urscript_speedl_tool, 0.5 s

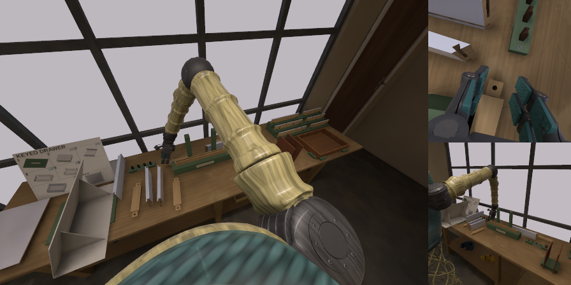R -352 787 664, -34 94 -10, -28 0 96, 46. Base. Head -39 43. Camera 1670, 0 69 73, 100 0 0

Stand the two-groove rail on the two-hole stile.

speedl(in_tool([-0.005, -0.009, 0.047, 0.01, -0.02, 0.00]), a=5)
rq_move(157)
set_base([0.000, 0.000, 0.002])
set_head([0.00, 0.00])
